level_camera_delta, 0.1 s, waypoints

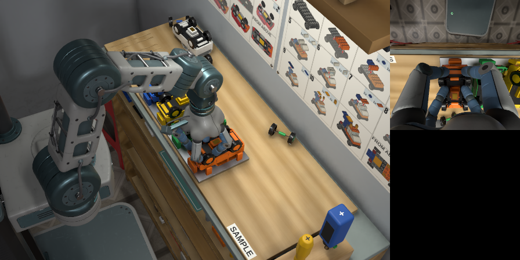R 21 1035 781, 1 100 1, 26 -2 97, 46, tips 0 -30 157, 32 0 156, 0 34 157, -35 0 157. Base. Camera 1135, 0 78 63, 100 0 0

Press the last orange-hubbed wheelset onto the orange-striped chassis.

R501494500500501499486t500503499i495500500m500494499r506500498 B500500500
